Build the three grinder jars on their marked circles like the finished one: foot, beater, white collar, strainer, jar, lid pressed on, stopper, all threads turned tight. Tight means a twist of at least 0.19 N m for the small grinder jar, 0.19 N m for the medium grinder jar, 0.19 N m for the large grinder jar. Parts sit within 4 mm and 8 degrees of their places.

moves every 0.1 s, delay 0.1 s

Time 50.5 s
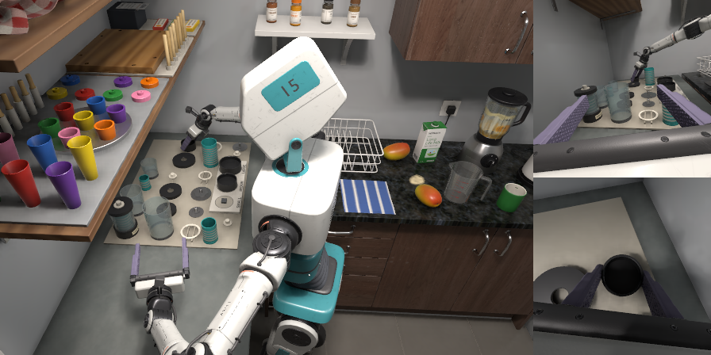C540 R403772635450583526546500589071e497696577 L421731444480500598598500520128e471688328

hold
R500486499500498500500
R500470498501495500500
R502457494501491501500
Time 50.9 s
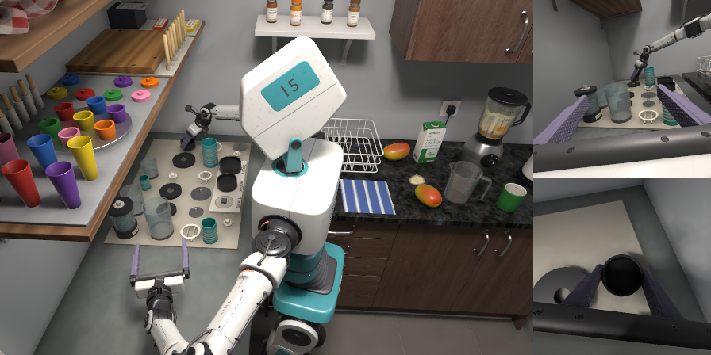C540 R403767635450583525544500590071e498695578 L421731444480500598598500520128e471688328

R504452489500488502500
R508453482500486502500
R511456475501484503500
R513463470501483503500
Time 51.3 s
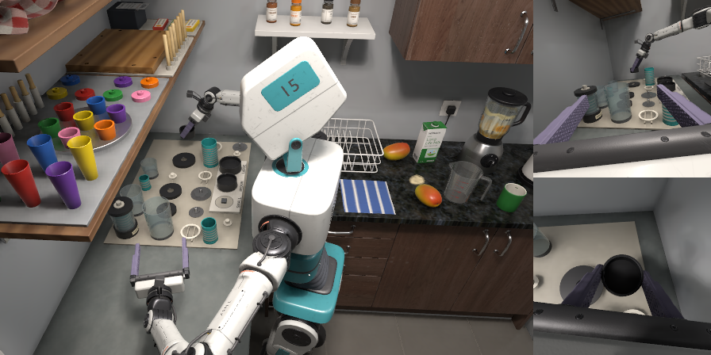C540 R406747629444581516526499596071e509685585 L421731444480500598598500520128e471688328

R515471468500482503500
R516478466499481503500
R517483464499482502500
R517487463500482503500
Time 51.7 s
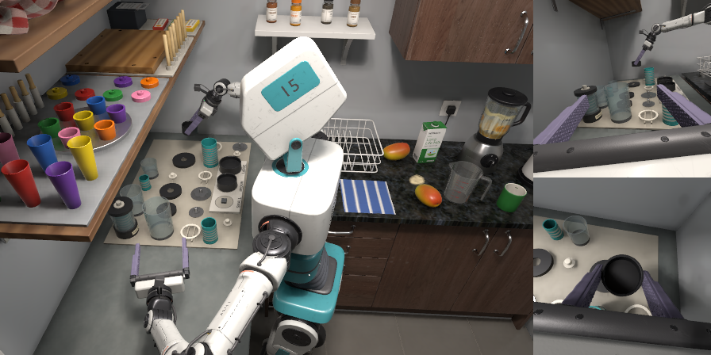C540 R413735615437578500499499600071e525682589 L421731444480500598598500520128e471688328

R517489463499482503500
R517493464498482502500
R517496464499481502500
R518497463499481503500
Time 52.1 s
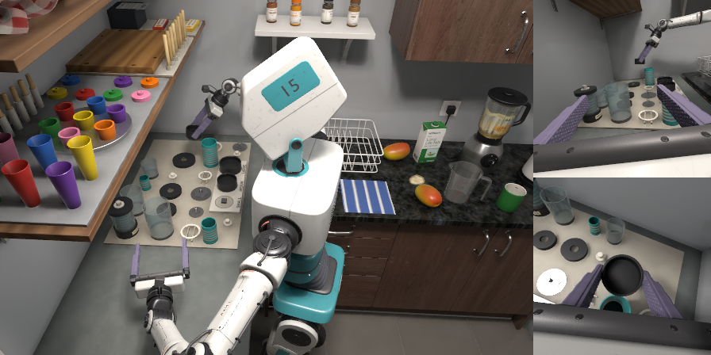C540 R421730599437575483472499596071e535682591 L421731444480500598598500520128e471688328

R519498463498482503500
R519499464498482502500
R519500464498482502500
R519500464498482502500
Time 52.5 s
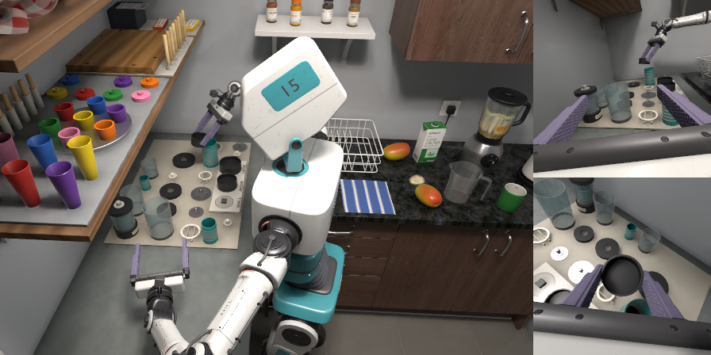C540 R429730583441572464447499585071e542684591 L421731444480500598598500520128e471688328

R519501464498482502500
R520501464498483502500
R520500464497483502500
R520500464497482502500
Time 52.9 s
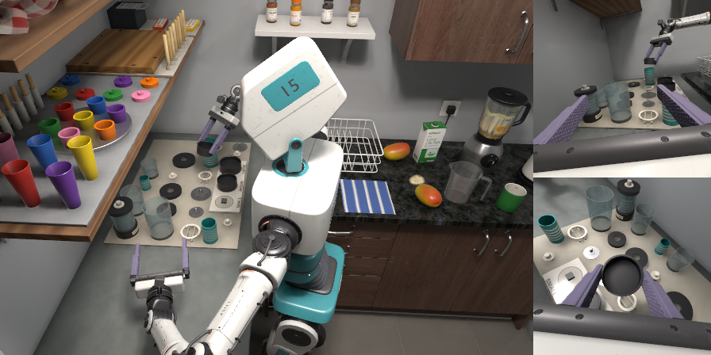C540 R439730566450569447426498568071e546685591 L421731444480500598598500520128e471688328

R521500465497482502500
R521500465497482501500
R521500465498482501500
R521500465498482501500e495497500 Le500500499
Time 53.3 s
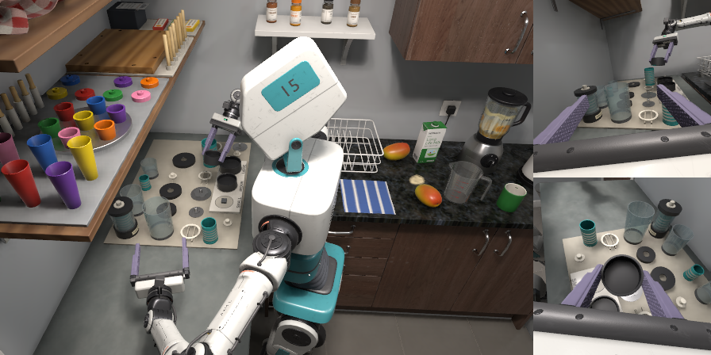C540 R448730551465566433411499545071e547685591 L421731444480500598598500520128e471688328

R521501466497483501500
R518500470497484501500
R516501475497487500500
R509500486498493500500
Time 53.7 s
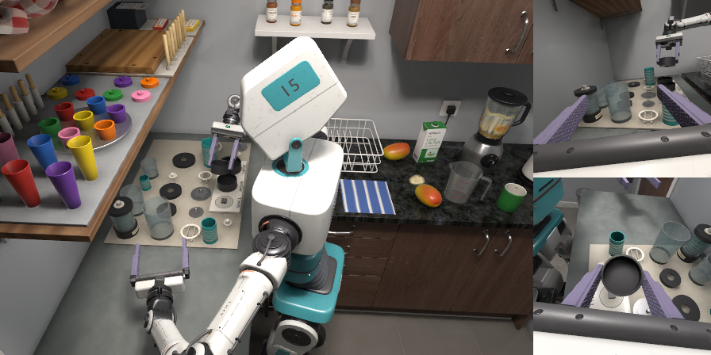C540 R457730537483562424402498521071e544685591 L421731444480500598598500520128e471688328

hold
hold
R500500500500500500500
R500502500501500500500
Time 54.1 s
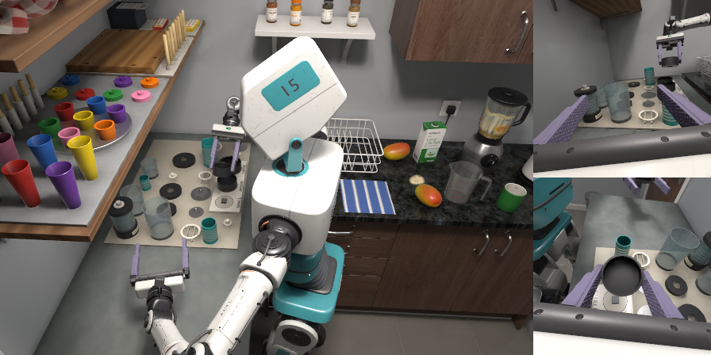C540 R458730535486562423401498517071e543685591 L421731444480500598598500520128e471688328

R499512498504504499500
R498525496508508498500
R499534496510510497500
R499539498511511496500
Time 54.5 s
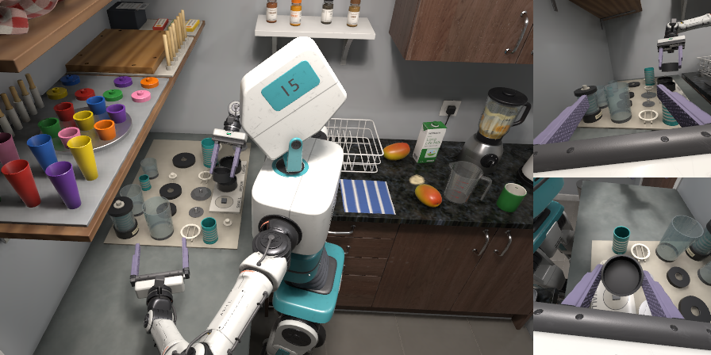C540 R458738533481568429403499525071e545685591 L421731444480500598598500520128e471688328

R499540500511512495500
R500539501510512495500
R499533501509510496500
R500527502507507497500
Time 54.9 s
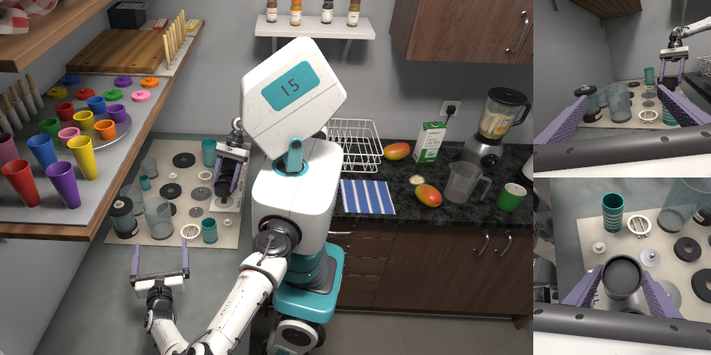C540 R458756533475580445409500541071e545687591 L421731444480500598598500520128e471688328

R500518501504504498500
R501510501
R500503501
hold
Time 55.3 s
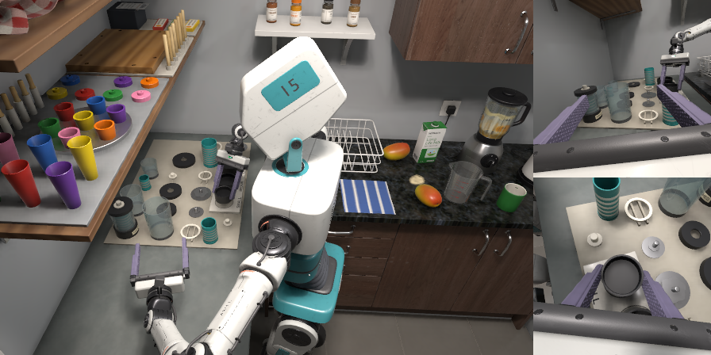C540 R458763534475583451411500546071e544688591 L421731444480500598598500520128e471688328

R500500500
hold
hold
R500503500
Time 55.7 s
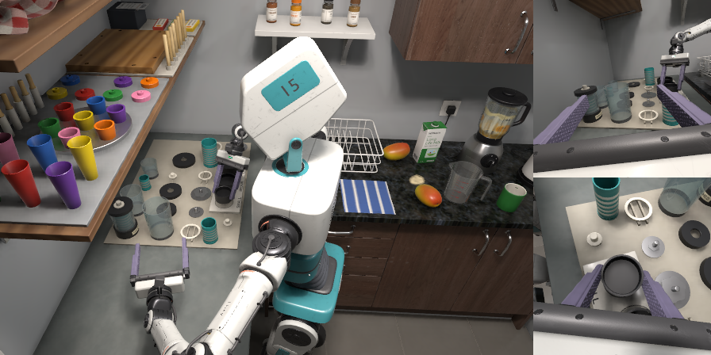C540 R458763534475583451411500546071e544688591 L421731444480500598598500520128e471688328

R500507500
R500510500
R500511500
R500509499
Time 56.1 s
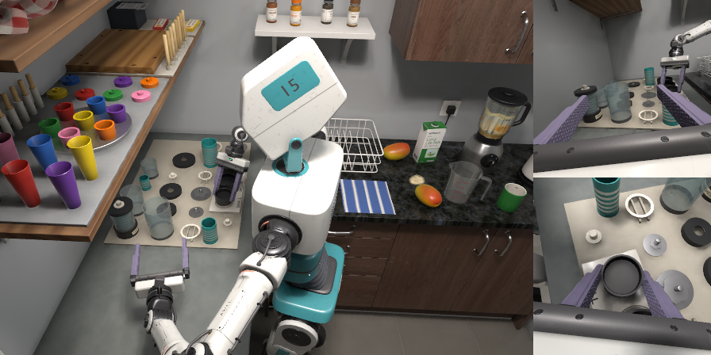C540 R458766534475583451411500546071e543689591 L421731444480500598598500520128e471688328

R500507499
R500504500
hold
hold
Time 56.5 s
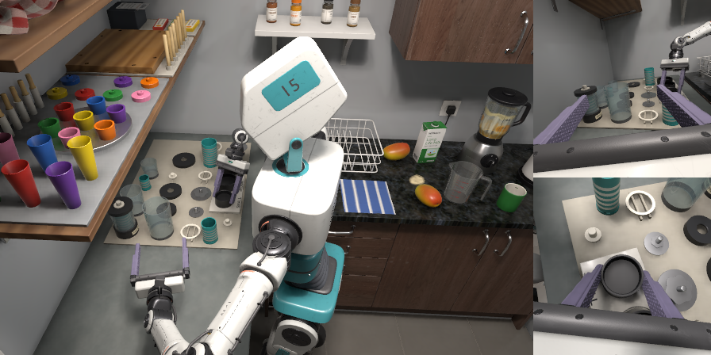C540 R458768533474583450411500546071e542689591 L421730444480500598598500520128e471688328

R500501501500500500510
R500500501500500500509
hold
hold
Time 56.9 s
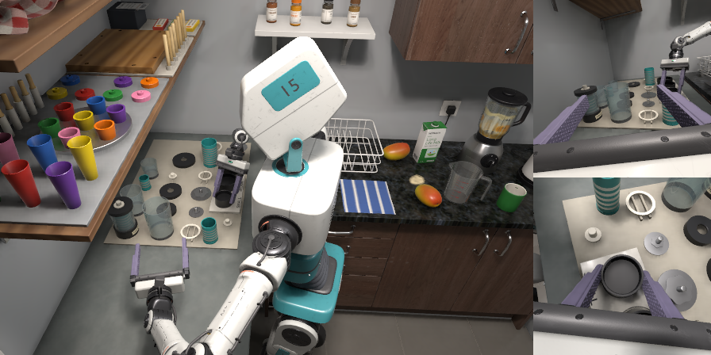C540 R458768533475583450411500546077e542689591 L421731444480500598598500520128e471688328

R500500500
hold
hold
hold
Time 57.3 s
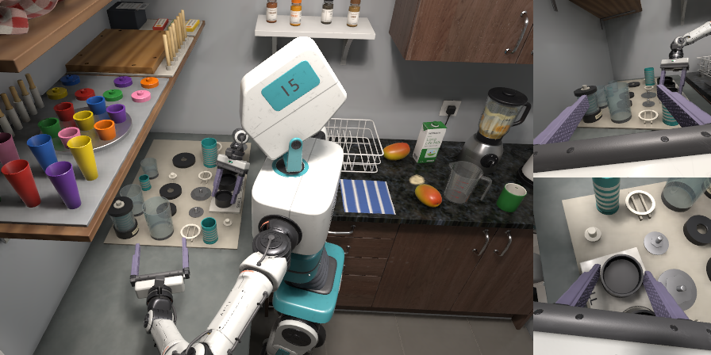C540 R458768534474583450411500546080e542689591 L421731444480500598598500520128e471688328

R500485500
R500470500501500499500
R497462498505500497500e494488501 Le500500499
R491462496509500495460
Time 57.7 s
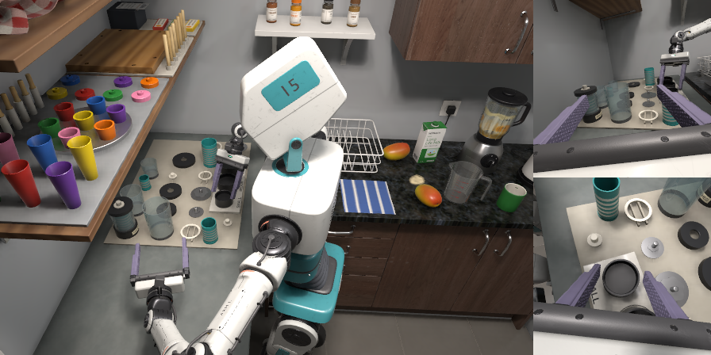C540 R458759534475584452411500546080e544688591 L421731444480500598598500520128e471688328

R481475492513500493460
R473492488515500492460
R468506486515500492500
R468516486516500492468
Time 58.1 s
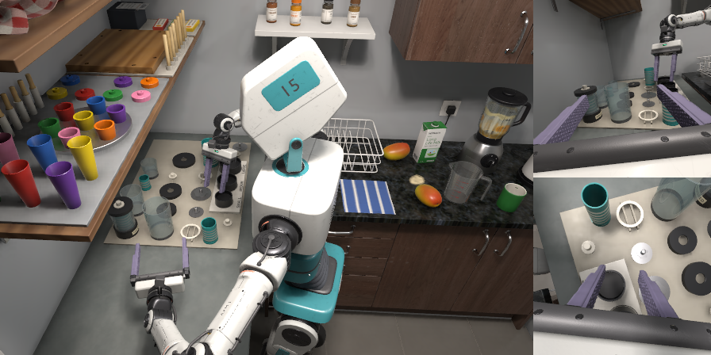C540 R448751529485594470411500546051e526682590 L421731444480500598598500520128e471688328

R469522486516500492500e431492471
R471523486516500492500
R477522489513500494500
R484520492509500496500
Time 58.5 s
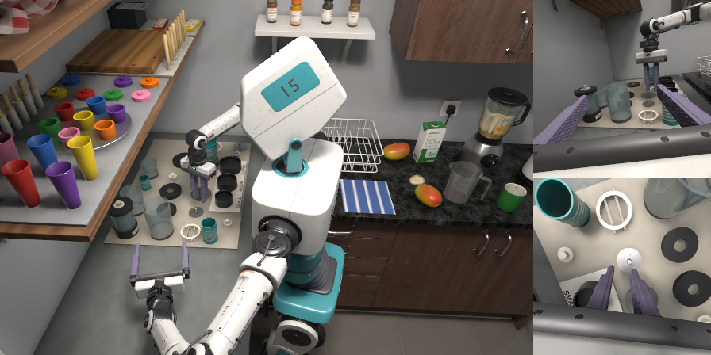C540 R435760523498600494411501546030e496679577 L421731444480500598598500520128e472688328

R492512496505500499500
R498504499
hold
hold
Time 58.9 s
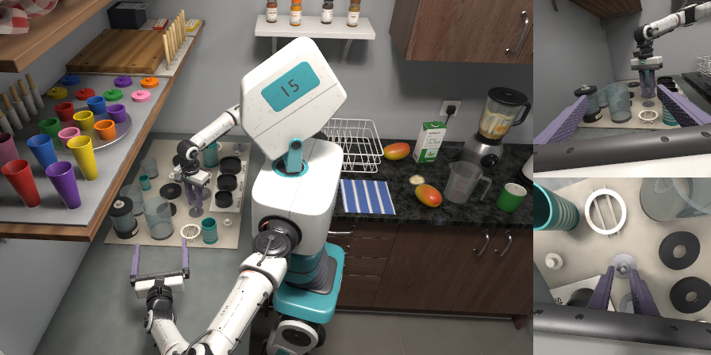C540 R432765522500600501411499546030e487681570 L421731444480500598598500520128e472688328

R499492501
R498486501
R498497501499500499500
R498510501
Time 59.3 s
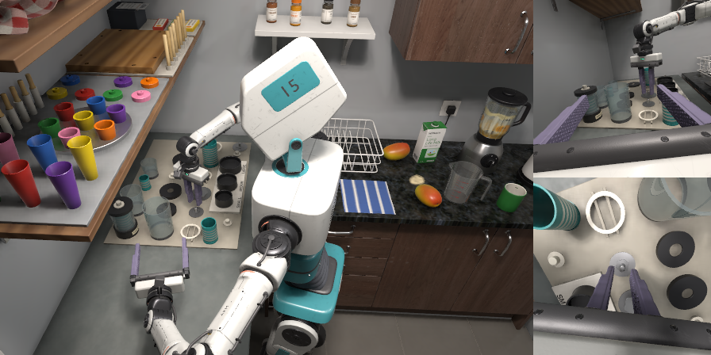C540 R431761522499600500411499546030e487679570 L421731444480500598598500520128e472688328

R499510500
hold
hold
R501507500501501501500
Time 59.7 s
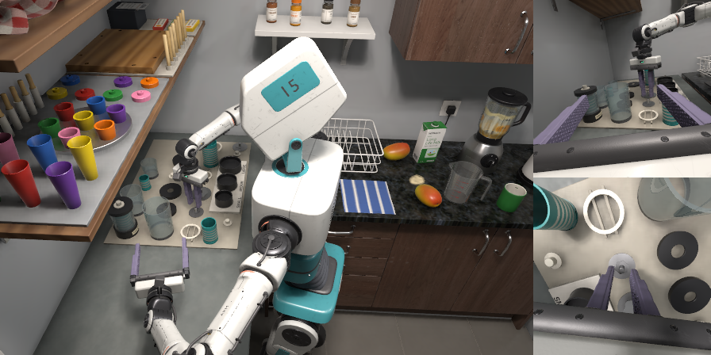C540 R431764522500600499411501546030e487681570 L421731444480500598598500520128e472688328

R500514500501502501500
R501516499
R500515499
R500510500
